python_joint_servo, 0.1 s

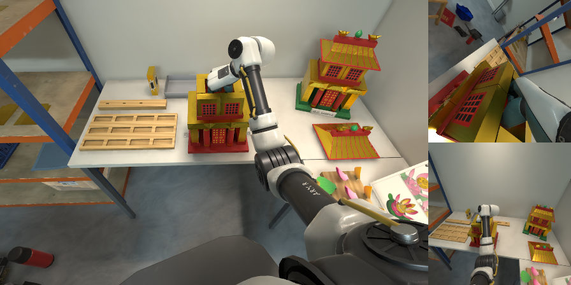R joints 44 15 85 43 -98 -68, 610 -259 211, 29 -13 -95, 32 95 -3, 10, tips 15 29 124, 15 63 125, 7 45 63, -10 43 56, -22 42 51. Torso joints 339. Base. Camera 84 -32 692, 56 -23 -79, -36 -93 1
arm.servo_j([0.770, 0.259, 1.486, 0.745, -1.710, -1.180])
arm.gripper.move(0.010)
arm.move_thumb(0.015, 0.029, 0.124)
arm.move_index(0.015, 0.063, 0.125)
arm.move_middle(0.007, 0.045, 0.063)
arm.move_ring(-0.010, 0.043, 0.056)
arm.move_little(-0.022, 0.042, 0.051)
torso.move(0.339)
base.move(0.000, 0.000, 0.000)

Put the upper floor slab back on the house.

arm.servo_j([0.763, 0.258, 1.479, 0.742, -1.697, -1.189])
arm.gripper.move(0.000)
arm.move_thumb(0.016, 0.041, 0.121)
arm.move_index(0.017, 0.052, 0.123)
arm.move_little(-0.021, 0.041, 0.052)
